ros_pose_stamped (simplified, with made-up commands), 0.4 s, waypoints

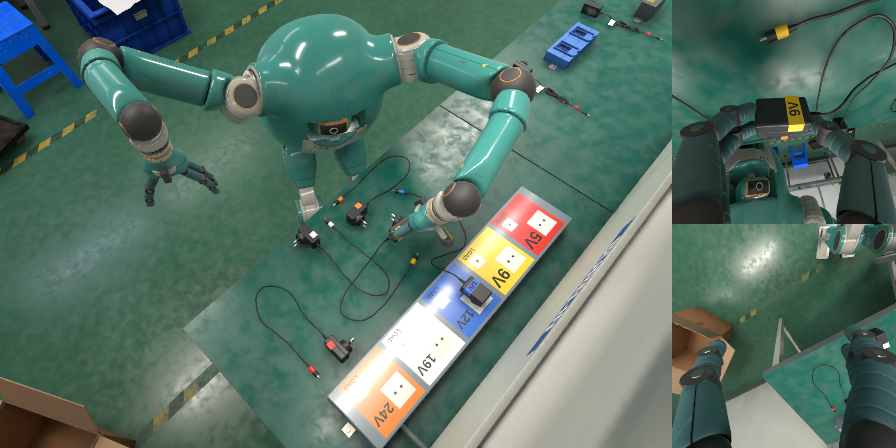R 336 -419 1001, 0 0 -100, 0 100 0, 126, tips 0 -75 146, 12 74 147, -12 74 147. L 517 62 893, -34 -31 -89, 39 -90 17, 54, tips 0 35 145, 12 -37 147, -12 -36 146. Base. Camera 995 -216 1841, -49 12 -86, 28 96 -3
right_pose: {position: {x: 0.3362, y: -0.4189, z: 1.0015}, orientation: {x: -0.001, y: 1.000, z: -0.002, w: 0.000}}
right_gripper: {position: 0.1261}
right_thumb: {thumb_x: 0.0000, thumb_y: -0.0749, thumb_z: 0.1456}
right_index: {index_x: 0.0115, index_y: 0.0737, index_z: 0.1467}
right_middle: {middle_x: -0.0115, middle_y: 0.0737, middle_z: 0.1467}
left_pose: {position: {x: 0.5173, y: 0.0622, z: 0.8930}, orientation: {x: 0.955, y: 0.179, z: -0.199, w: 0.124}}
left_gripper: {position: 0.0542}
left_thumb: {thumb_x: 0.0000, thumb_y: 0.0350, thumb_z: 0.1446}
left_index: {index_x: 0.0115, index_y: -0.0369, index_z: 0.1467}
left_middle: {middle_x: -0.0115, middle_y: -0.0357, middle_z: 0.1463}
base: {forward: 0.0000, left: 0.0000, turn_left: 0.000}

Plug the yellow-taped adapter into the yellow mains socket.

right_pose: {position: {x: 0.3363, y: -0.4189, z: 1.0014}, orientation: {x: -0.001, y: 1.000, z: -0.001, w: 0.000}}
right_index: {index_x: 0.0115, index_y: 0.0736, index_z: 0.1468}
right_middle: {middle_x: -0.0115, middle_y: 0.0736, middle_z: 0.1468}
left_pose: {position: {x: 0.5381, y: 0.1069, z: 0.9286}, orientation: {x: 0.988, y: -0.047, z: -0.136, w: 0.064}}
left_gripper: {position: 0.0396}
left_thumb: {thumb_x: 0.0000, thumb_y: 0.0009, thumb_z: 0.1326}
left_index: {index_x: 0.0115, index_y: -0.0059, index_z: 0.1377}
left_middle: {middle_x: -0.0115, middle_y: -0.0057, middle_z: 0.1383}
